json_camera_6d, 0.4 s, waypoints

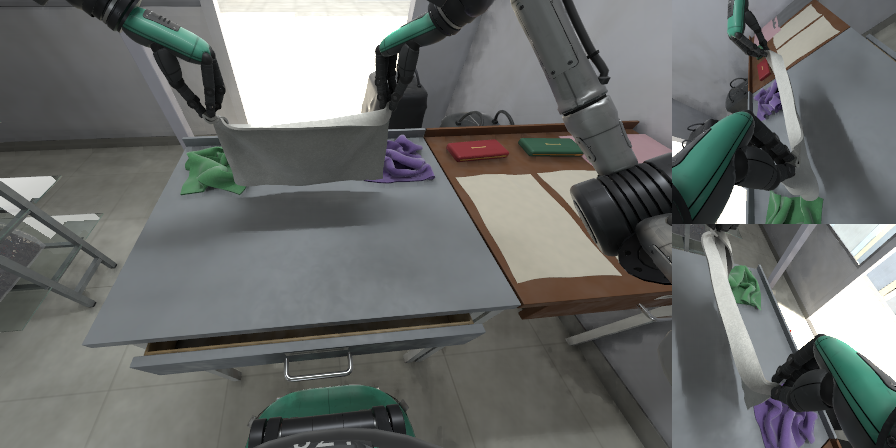R 102 -235 453, -1 64 77, -74 -53 42, 0, tips 16 38 126, 23 54 126, 3 51 126, -13 47 122, -27 49 110. L -227 -203 420, -1 63 77, -97 20 -17, 0, tips 13 -37 125, 19 -51 126, 4 -50 127, -12 -47 122, -28 -49 110. Base. Head -5 42. Camera 1263, 1 -63 -78
{"right": {"position": [0.102, -0.235, 0.453], "rotation": [-0.673, 0.564, -0.478, -0.739, -0.527, 0.419], "gripper": 0.000, "thumb": [0.016, 0.038, 0.126], "index": [0.023, 0.054, 0.126], "middle": [0.003, 0.051, 0.126], "ring": [-0.013, 0.047, 0.122], "little": [-0.027, 0.049, 0.110]}, "left": {"position": [-0.227, -0.203, 0.420], "rotation": [0.262, 0.748, -0.609, -0.965, 0.197, -0.172], "gripper": 0.000, "thumb": [0.013, -0.037, 0.125], "index": [0.019, -0.051, 0.126], "middle": [0.004, -0.050, 0.127], "ring": [-0.012, -0.047, 0.122], "little": [-0.028, -0.049, 0.110]}, "base": [0.000, 0.000, 0.000], "head": [-0.087, 0.734]}

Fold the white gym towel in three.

{"right": {"position": [0.104, -0.189, 0.456], "rotation": [-0.673, 0.564, -0.478, -0.739, -0.527, 0.420], "gripper": 0.000, "thumb": [0.018, 0.065, 0.115], "index": [0.020, 0.039, 0.121], "middle": [0.005, 0.043, 0.123], "ring": [-0.013, 0.048, 0.122], "little": [-0.027, 0.049, 0.110]}, "left": {"position": [-0.226, -0.156, 0.422], "rotation": [0.263, 0.749, -0.608, -0.965, 0.198, -0.173], "gripper": 0.000, "thumb": [0.017, -0.064, 0.114], "index": [0.020, -0.038, 0.121], "middle": [0.005, -0.041, 0.122], "ring": [-0.012, -0.047, 0.121], "little": [-0.028, -0.049, 0.110]}, "base": [0.000, 0.000, 0.000], "head": [-0.088, 0.736]}
